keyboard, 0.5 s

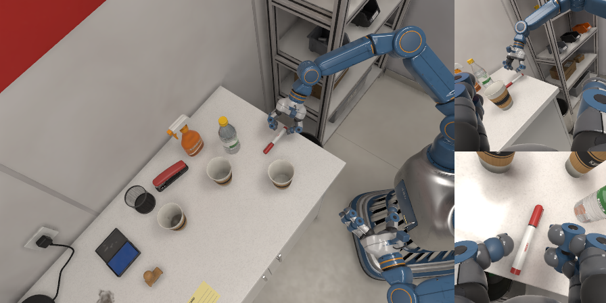R 17 1085 598, -46 71 -53, -88 -30 36, 34, tips 0 -29 108, 15 27 110, -15 27 109. L 235 947 234, -19 7 98, 93 32 16, 115, tips 0 72 116, 15 -71 117, -15 -71 117. Camera 2076, -15 89 43, 99 17 0

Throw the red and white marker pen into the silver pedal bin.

R> a6 f6 s4 x1
